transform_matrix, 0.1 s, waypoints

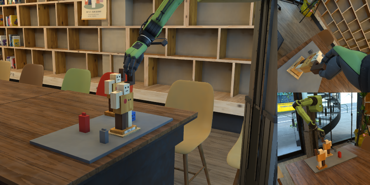R 362 -424 276, 29 -16 -95, 48 87 0, 15, tips 15 29 124, 24 59 125, 6 60 125, -10 43 56. Base. Camera 250 897 470, 6 -98 -21, -100 -6 0
matrix: -0.827 0.485 0.286 0.362 0.459 0.875 -0.156 -0.424 -0.326 0.002 -0.945 0.276; gripper: 0.015; thumb: 0.015 0.029 0.124; index: 0.024 0.059 0.125; middle: 0.006 0.060 0.125; ring: -0.010 0.043 0.056
base: 0.000 0.000 0.000

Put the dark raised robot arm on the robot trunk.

matrix: -0.814 0.492 0.309 0.363 0.463 0.870 -0.168 -0.422 -0.351 0.007 -0.936 0.275; gripper: 0.001; thumb: 0.016 0.042 0.120; index: 0.022 0.052 0.123; middle: 0.006 0.054 0.122
